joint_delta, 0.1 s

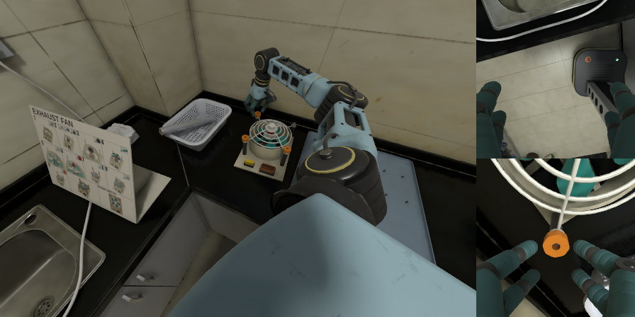R joints 50 76 -43 69 78 -86 -88, 474 -592 121, 14 -4 -99, 23 97 0, 37, tips 19 -27 131, 19 27 131, -19 27 131, -19 -26 131. L joints 91 114 -54 135 -62 115 -62, 231 391 296, 0 0 -100, 0 -100 0, 112, tips 19 66 131, 19 -66 131, -19 -66 131, -19 66 131. Torso joints 635. Base. Head -48 51. Camera 102 -57 564, 42 -46 -78, -74 -67 0

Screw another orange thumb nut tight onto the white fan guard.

R503490507474537484156500t500500500i500500500m500500500r500500500 B500500500
